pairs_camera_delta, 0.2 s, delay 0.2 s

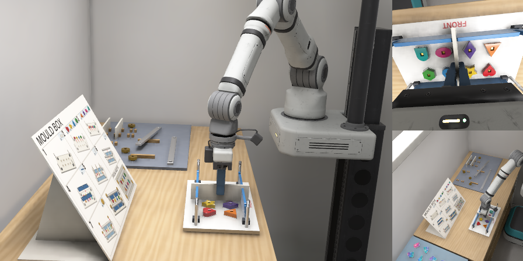R 63 154 1286, -3 96 27, -2 27 -96, 5. Base. Camera 537, 4 -96 -27

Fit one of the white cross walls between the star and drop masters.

position x=+0 y=+7 z=+2 rotation rx=-0.1 ry=+0.3 rz=+0.1 grip=+15 | base forward=+0 left=+0 turn_left=+0.0
